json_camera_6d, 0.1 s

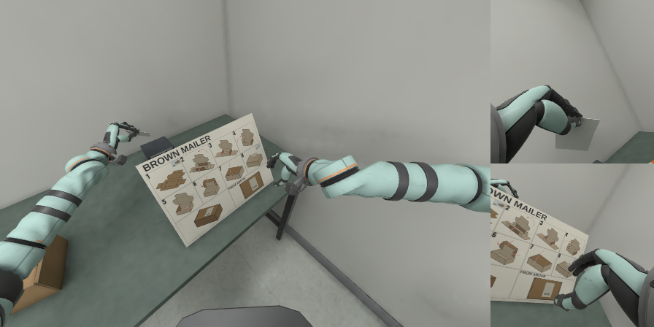R 82 31 513, -38 51 78, -20 -86 47, 47, tips 12 9 104, 18 69 106, 4 69 106. L -394 -116 633, 37 -24 90, 30 94 12, 0, tips 11 -35 103, 17 -39 105, 3 -45 105. Base. Head -2 39. Camera 597, 0 -71 -71
{"right": {"position": [0.082, 0.031, 0.513], "rotation": [-0.906, -0.022, -0.423, -0.197, -0.862, 0.467], "gripper": 0.047, "thumb": [0.012, 0.009, 0.104], "index": [0.018, 0.069, 0.106], "middle": [0.004, 0.069, 0.106]}, "left": {"position": [-0.394, -0.116, 0.633], "rotation": [0.877, -0.226, -0.423, 0.303, 0.945, 0.124], "gripper": 0.000, "thumb": [0.011, -0.035, 0.103], "index": [0.017, -0.039, 0.105], "middle": [0.003, -0.045, 0.105]}, "base": [0.000, 0.000, 0.000], "head": [-0.042, 0.681]}

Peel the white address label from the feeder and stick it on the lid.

{"right": {"position": [0.078, 0.032, 0.510], "rotation": [-0.907, -0.018, -0.420, -0.199, -0.862, 0.466], "gripper": 0.048, "thumb": [0.012, 0.009, 0.105], "index": [0.018, 0.069, 0.106], "middle": [0.004, 0.069, 0.106]}, "left": {"position": [-0.399, -0.114, 0.632], "rotation": [0.875, -0.228, -0.427, 0.306, 0.944, 0.125], "gripper": 0.000, "thumb": [0.024, -0.057, 0.092], "index": [0.015, -0.022, 0.095], "middle": [0.004, -0.039, 0.101]}, "base": [-0.017, 0.025, 0.092], "head": [-0.042, 0.681]}
